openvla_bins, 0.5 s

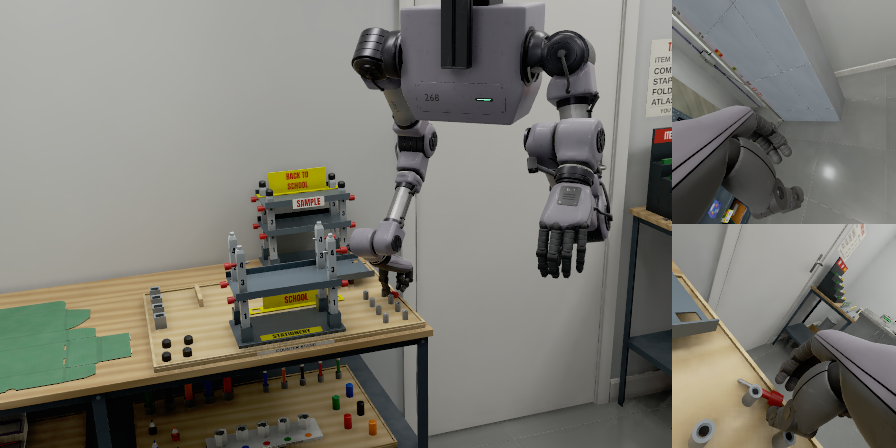R 165 184 2201, 8 90 43, 75 -34 56, 28, tips 15 25 124, 22 68 125, 5 68 125, -11 40 66, -27 37 59. L 370 69 1327, 4 95 30, 47 -29 83, 38, tips 15 -21 124, 23 -73 125, 5 -73 125, -13 -74 122, -34 -74 109. Base. Camera 1738, -4 -95 -31

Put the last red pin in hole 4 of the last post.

128 134 131 128 127 127 28 128 132 128 127 120 128 128 121 128 128 128 128 128 128 128 128 128 128 128 128 128 100 128 128 128 128 128 128 128 128 128 128 128 128 128 128 128 128 128 128
